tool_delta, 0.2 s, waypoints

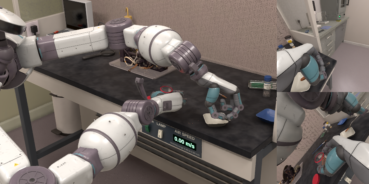R 73 667 1404, -5 25 97, 99 11 2, 44, tips 22 23 153, 30 87 154, 5 88 154. L 258 673 1202, 5 92 -38, -99 -1 -15, 0, tips 25 -45 133, 27 -66 136, 9 -55 84. Camera 744, -2 42 91, 100 5 0

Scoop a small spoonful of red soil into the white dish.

R489504505502488489485t502532492i500481495m500487496 L498499491491517500500t500497499i501505496m500500500
